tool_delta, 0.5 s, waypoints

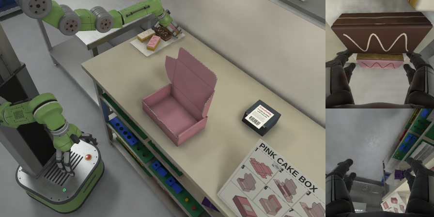R -276 911 482, 22 97 -11, 44 0 90, 120, tips 18 -68 147, 18 68 147, -18 68 147, -18 -68 147. L 72 1044 1412, 40 85 34, -65 0 76, 120, tips 18 68 147, 18 -68 146, -18 -68 147, -18 68 147. Base. Camera 1958, 2 79 61, 100 -2 0

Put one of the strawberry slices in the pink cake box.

R500500500500500500501t500500500i500500500m500500500r500500500 L501500502500499500490t500495500i500506501m500505500r500496500 B500500500
